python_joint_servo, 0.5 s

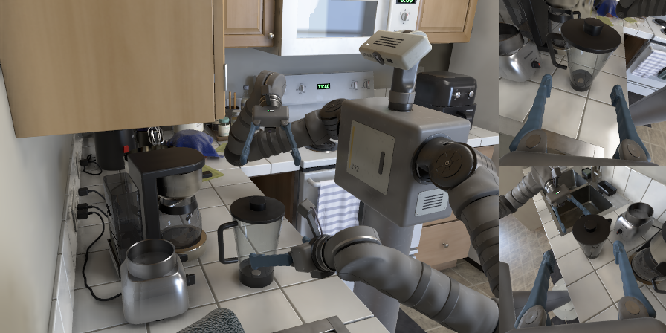R joints 58 33 -21 142 -133 117 -16, 378 -50 1188, 32 72 -61, 92 -40 0, 124. L joints 28 59 -20 120 -90 80 -67, 447 165 1053, 11 -86 -49, -99 -12 0, 124. Camera 811 843 1559, -36 -86 -37, -92 38 1
right.servo_j([1.009, 0.570, -0.361, 2.482, -2.322, 2.034, -0.278])
right.gripper.move(0.124)
left.servo_j([0.493, 1.037, -0.347, 2.088, -1.575, 1.389, -1.166])
left.gripper.move(0.124)

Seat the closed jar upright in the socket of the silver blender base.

right.servo_j([1.004, 0.605, -0.296, 2.509, -2.257, 2.063, -0.288])
left.servo_j([0.520, 0.996, -0.406, 2.100, -1.639, 1.370, -1.119])
